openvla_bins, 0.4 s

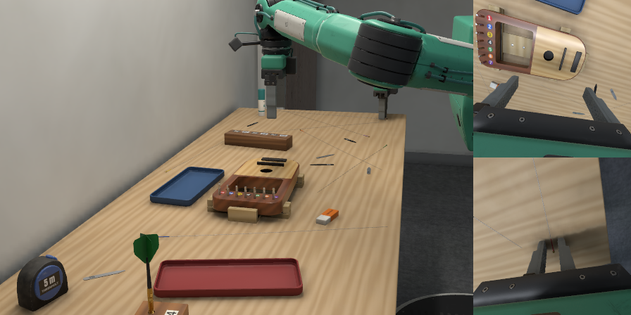R 502 -146 1975, 3 96 29, 43 -28 86, 20. L 90 -113 1296, 2 96 29, 23 -29 93, 110. Base. Camera 462, -2 -96 -29

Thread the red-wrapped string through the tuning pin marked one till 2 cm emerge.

128 129 128 128 128 128 46 128 128 128 128 128 128 255 128 128 128
